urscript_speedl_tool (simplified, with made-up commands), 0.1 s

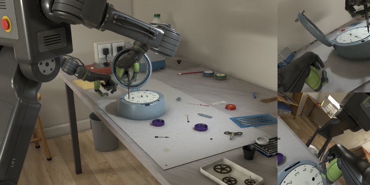R -63 425 1312, -10 99 -7, -76 -12 -64, 0, tips 17 35 107, 19 52 108, 7 45 63, -10 43 56, -22 41 51. L -151 529 1493, 36 93 -8, -88 31 -37, 3, tips 17 -34 107, 18 -60 107, 6 -43 74, -10 -40 66, -21 -39 59. Base. Camera 554, -1 33 94, 100 4 0

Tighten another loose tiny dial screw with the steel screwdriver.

right: speedl(in_tool([0.005, 0.006, 0.022, 0.07, 0.05, -0.35]), a=5)
right: rq_move(255)
right: set_thumb([0.000, 0.000, 0.000])
right: set_index([0.000, 0.000, 0.000])
right: set_middle([0.000, 0.000, 0.000])
right: set_ring([0.000, 0.000, 0.000])
right: set_little([0.000, 0.000, 0.000])
left: speedl(in_tool([0.000, 0.000, 0.000, 0.00, 0.00, 0.00]), a=5)
left: rq_move(247)
left: set_thumb([0.000, 0.000, 0.000])
left: set_index([0.000, 0.000, 0.000])
left: set_middle([0.000, 0.000, 0.000])
left: set_ring([0.000, 0.000, 0.000])
left: set_little([0.000, 0.000, 0.000])
set_base([0.000, 0.000, 0.00])
